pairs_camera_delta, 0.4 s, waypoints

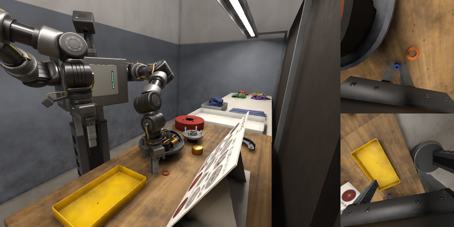R -290 82 551, -1 96 27, -72 -20 67, 110. L -68 235 676, -2 96 27, 48 24 -84, 17. Base. Camera 425, 2 -96 -27

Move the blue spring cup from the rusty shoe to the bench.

R: position x=+0 y=+0 z=+0 | L: position x=-1 y=+1 z=+0 rotation rx=+0.1 ry=-0.1 rz=+0.0 grip=+11 | base forward=+0 left=+0 turn_left=+0.0
